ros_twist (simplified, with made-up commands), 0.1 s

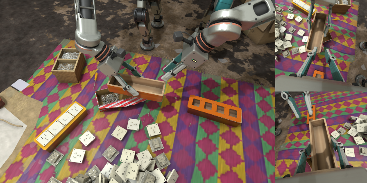R 601 -70 193, -5 67 -74, 100 7 0, 75. L 556 41 257, 5 -50 -86, -100 -9 0, 34. Camera 1033 85 772, -55 -20 -81, -33 95 -1

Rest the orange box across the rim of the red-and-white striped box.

right_twist: {linear: {x: 0.036, y: -0.097, z: -0.044}, angular: {x: 0.00, y: 0.00, z: -0.55}}
right_gripper: {position: 0.065}
left_twist: {linear: {x: 0.002, y: 0.001, z: 0.010}, angular: {x: 0.00, y: 0.00, z: 0.00}}
left_gripper: {position: 0.034}
